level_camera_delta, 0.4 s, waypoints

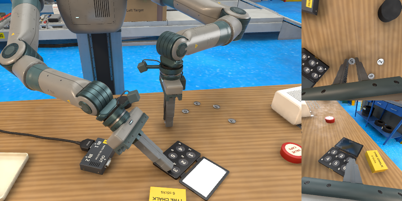R 46 498 447, 72 64 -27, -36 0 -93, 0. L 61 502 648, 0 100 0, -12 0 99, 25. Camera 523, 0 55 84, 100 0 0

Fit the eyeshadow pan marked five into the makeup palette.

R499504500500500501501 L504458435500500500498
